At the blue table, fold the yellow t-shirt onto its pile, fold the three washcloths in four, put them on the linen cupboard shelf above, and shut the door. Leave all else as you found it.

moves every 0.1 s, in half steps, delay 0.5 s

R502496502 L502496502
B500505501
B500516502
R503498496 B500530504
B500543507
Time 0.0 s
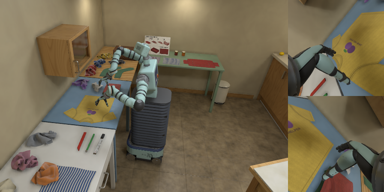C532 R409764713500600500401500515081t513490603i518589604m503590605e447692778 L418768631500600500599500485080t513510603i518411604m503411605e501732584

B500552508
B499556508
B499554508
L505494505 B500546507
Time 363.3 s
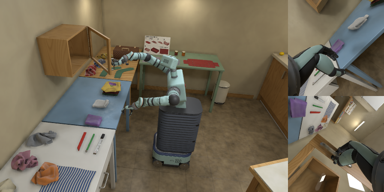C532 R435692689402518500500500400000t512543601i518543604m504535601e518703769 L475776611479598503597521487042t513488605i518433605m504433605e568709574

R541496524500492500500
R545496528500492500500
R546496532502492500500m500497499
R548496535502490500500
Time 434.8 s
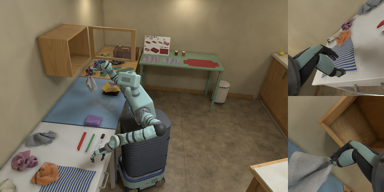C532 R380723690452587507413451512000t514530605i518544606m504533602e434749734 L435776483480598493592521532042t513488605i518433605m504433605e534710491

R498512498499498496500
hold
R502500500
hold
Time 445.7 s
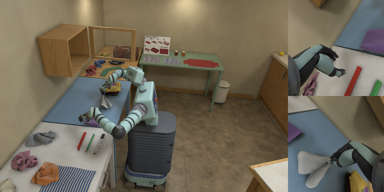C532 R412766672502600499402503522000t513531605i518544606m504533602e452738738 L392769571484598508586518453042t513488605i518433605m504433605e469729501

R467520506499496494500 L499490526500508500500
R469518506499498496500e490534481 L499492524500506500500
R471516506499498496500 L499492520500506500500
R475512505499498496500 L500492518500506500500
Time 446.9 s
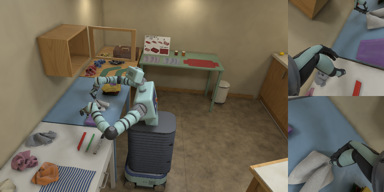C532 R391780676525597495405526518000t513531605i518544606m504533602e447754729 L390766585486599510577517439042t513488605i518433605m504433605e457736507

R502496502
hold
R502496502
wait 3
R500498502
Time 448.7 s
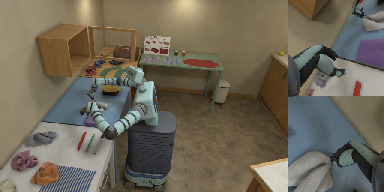C532 R385784677526596495405526516000t513531605i518544606m504533602e446758727 L390765586486599510577517439042t513488605i518433605m504433605e456736507

R485518504501496506500
R487520504501496506500
R489518505499496504500
R492516503499496504500
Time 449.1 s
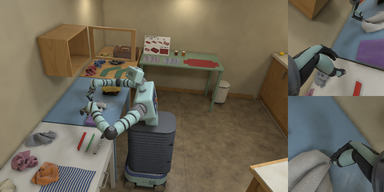C532 R381789678528596496405528515000t513531605i518544606m504533602e445760724 L390765586486598510577517439042t513488605i518433605m504433605e456736507

R496512501
R498506502502498502500
hold
R502498502500500502500
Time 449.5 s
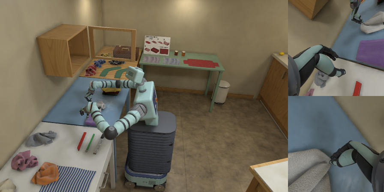C532 R377794678525597497404525512000t513531605i518544606m504533602e445764723 L390765586486598510577517439042t513488605i518433605m504433605e456736507

hold
hold
hold
R502494500t502520492i498485494m500501500
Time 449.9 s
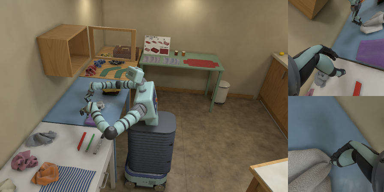C532 R375797679523597498403523510000t513531605i518544606m504533602e446765722 L390765586486599510577517439042t513488605i518433605m504433605e456736507

R502492500t501505497i500500499m499510502
R500492502t500487500i499515501m499527504
R500492502t500480500i498520499m499526503
Rt500480500i499520499m500517500
Rt500489500i499511499m501510499
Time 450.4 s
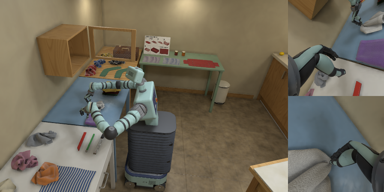C532 R375797679522597498403522510000t513531605i518544606m504533602e446766722 L390765586486598510577517439042t513488605i518433605m504433605e456736507

Rt500496500
hold
hold
Rt500501500
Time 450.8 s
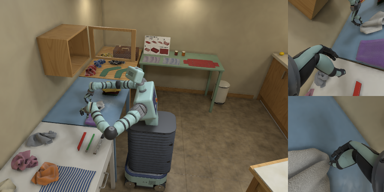C532 R375796679522597498403522510020t513523605i518555607m503555606e446765722 L390765586486598510577517439042t513488605i518433605m504433605e456736507

hold
hold
hold
hold
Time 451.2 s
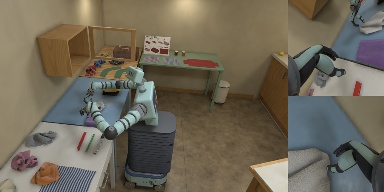C532 R375796679522597498403522510040t513513605i517566605m504565605e446765722 L390765586486598510577517439042t513488605i518433605m504433605e456736507

hold
R502492500500500502500 L503498506500502500500
R500484502499498504500 L503498510
R498474502501496508500 L502498518500504500500
R500466502500494512500 L501500526500506500500
R501460504500490514500 L499502534500508500500
R505460509500488512500e507500511 L499502538500508500500
R508462515500486512500 L499502538498508498500
R511464522498486512500 L499502538498508498500
R513466526498486512500 L501502538500510500500
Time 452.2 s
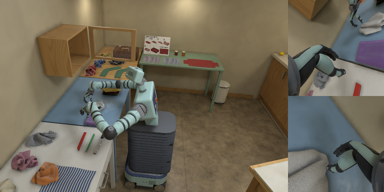C532 R374794679519598498402519508040t513513605i517566605m504565605e446764723 L390766588487599511576517437042t513488605i518433605m504433605e455737508

R515470526500486512500 L501502538500510500500
R517476526499484510500 L499502538500508500500
R519480525499482508500 L499502538500508500500
R525482522499482508500 L499502538500508500500
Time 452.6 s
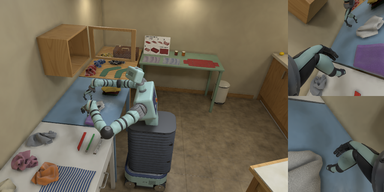C532 R374786681509600500400509500040t513513605i517566605m504565605e448764727 L389767596488599511572516433042t513488605i518433605m504433605e448740512

R532484520497482506500 L499502536500508500500
R540486521497482506500 L499502536500508500500
R544486520499482506500 L501502536500508500500
R542490518499484504500 L499502534498508500500
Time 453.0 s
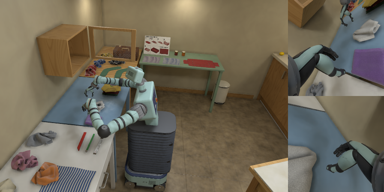C532 R376780686500600500401500488040t513513605i517566605m504565605e453763734 L389768604490599511568515428042t513488605i518433605m504433605e443743518

R538494515498486502500 L500500528498508500500
R529496510498490502500 L500500518
R519496507500494502500 L501500510502502500500
R510496501 L501498504
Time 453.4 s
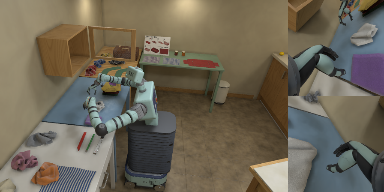C532 R383777691495600498403494474040t513513605i517566605m504565605e460764741 L388769612491599512563515424042t513488605i518433605m504433605e437745524

hold
hold
hold
hold
